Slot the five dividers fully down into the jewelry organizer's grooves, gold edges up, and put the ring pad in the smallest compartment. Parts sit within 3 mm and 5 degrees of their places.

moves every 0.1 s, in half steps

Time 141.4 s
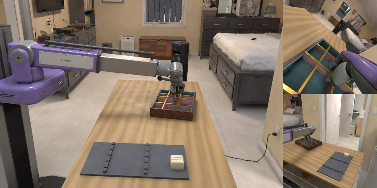C521 R553648605502600500524499597001t513539622i524555621m506554623r492529564l483531556e524595575

R500508497t502510496m500494497
R490508500
R493508500
R499508498t501508497i499498499m500495498
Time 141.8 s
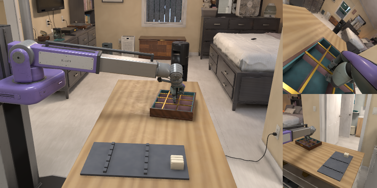C521 R553650605502600500524499597001t514539622i524555621m506554623r492529564l483531556e524596575

R502502499t501503499i500499499m500499499r500500499
Rt501500500i500501500m500501500r500500499
R499496498t500499500r499500500
Rt500499500i500501500m500501500r499500500
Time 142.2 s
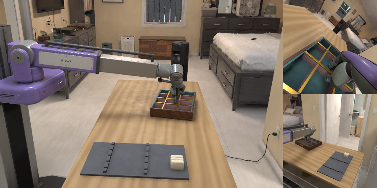C521 R553650605502600500524499597004t514537622i524556621m506556623r492529564l483531556e524597576

Rt500499500i500501500m500501500r500500499
Rt500497500i500503501m500503500r500500499
Rt500494500i500507502m500507500r500500503l500500504
R497496500t501495500l500500505
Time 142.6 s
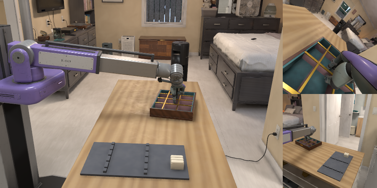C521 R553650604502600500524499597013t514533622i524561623m506561623r492529566l483531558e524597575

Rr499501509l500501510
Rl500500506
R499494498l500500503
R499482498t500497500i500504500m500504500r500501503l500500504
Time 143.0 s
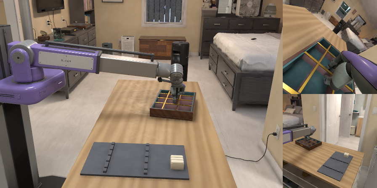C521 R553650604502600500524499597017t515531622i524563623m506563623r491530574l482531565e524596575

R498466497t500493500i500509500m500507500r500501503
R497452485500504500500t500491500i500512500m500510500r500501503l500501504
R496444466500510500500t500489500i500513500m500510500r500501502
R491452433501518502500t500489500i500509499m500511500l500501502
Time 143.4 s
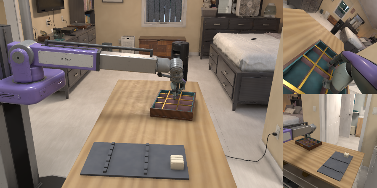C521 R553641601502600500528499596041t515520622i524578624m506575623r492531578l482531569e523590573

R489466402501526502500t500489500i500509500m500511500l500501502
R487480382500532500500t500490500i500508500m500510500
R486488377498534501500
R486494377498534501500
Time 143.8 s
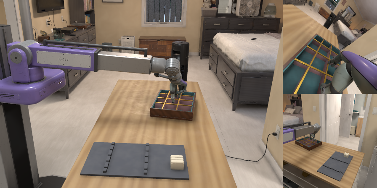C521 R550638580501600500547500588062t515509622i524587623m506586623r492532578l482532570e516586558

R488496376500534500500
R488498376500534500500
R486498377500534500500
R485498376498534501500
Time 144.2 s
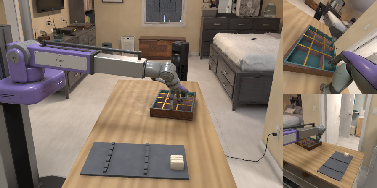C521 R548638557501600501565499576063t515509622i524587623m506587623r492532578l482532570e509586540

R485498376497534500500
R485498376497534500500
R486498377499534498500
R486498377500534500500
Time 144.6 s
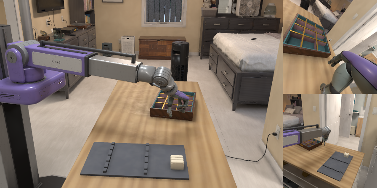C521 R546638536501600500578499562063t515509622i524587623m506587623r492532578l482532570e502586524

R488498376500536500500
R486498377498534501500
R488498379498534501500
R488498379498534501500
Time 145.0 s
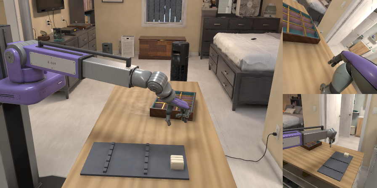C521 R543638510500600500592500540063t515509622i524587623m506587623r492532578l482532570e497586508

R488498376499534498500
R488498376499534498500
R486498377500534500500
R488500379498534501500
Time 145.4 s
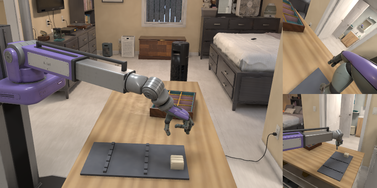C521 R541638487500600501598500519063t515509622i524587623m506587623r492532578l482532570e493586493

R487502384498532501500
R488508393497530500500
R489512405499528498500
R491516425499522498500
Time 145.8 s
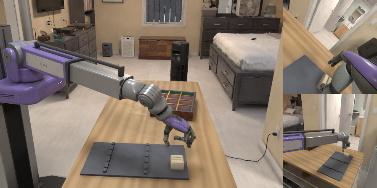C521 R539640469500600500600500502063t515509622i524587623m506587623r492532578l482532570e491587479

R493518441500516500500
R496520463498510501500
R498518480498506501500
R498512494
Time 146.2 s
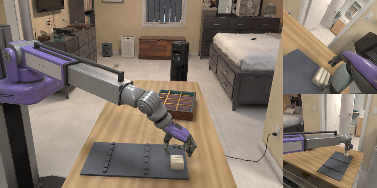C521 R538644460500600500600500493063t515509622i524587623m506587623r492532578l482532570e490591474

hold
hold
hold
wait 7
R498514501
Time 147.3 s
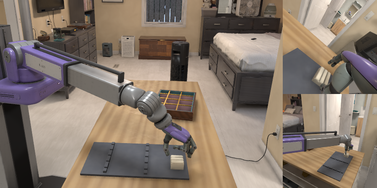C521 R538644460500600500600500493063t515509622i524587623m506587623r492532578l482532570e490591474

R498528501t500502500i500502500m500498500
R498532501t500505500i500499500m500495500
R497522500
R497512500i500497500m500495500
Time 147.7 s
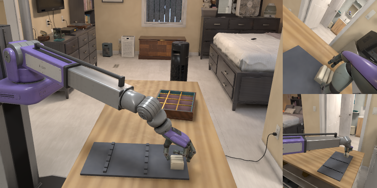C521 R538649460500600500600500493057t515513622i524586623m506583623r492532578l482532570e490596474

Ri500497500m500495500
Rt500501500i500497500m500494500
Rt500502500i500497500m500494500
Rt500502500i500497500m500494500
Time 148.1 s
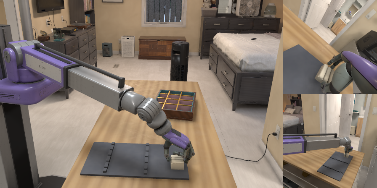C521 R538650460500600500600500493050t515514622i524583623m506576623r492532578l482532570e490597474

Rt500503500m500494500
Rt500498500i500497500m500499500
hold
Ri500497500
hold
Ri500496500
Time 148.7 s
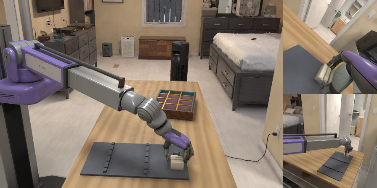C521 R538650460500600500600500493048t515513622i524578623m506574624r492532578l482532570e490597474

Ri500494500
Ri500493500
Ri500492500
Rt500505499i499497499m500497499
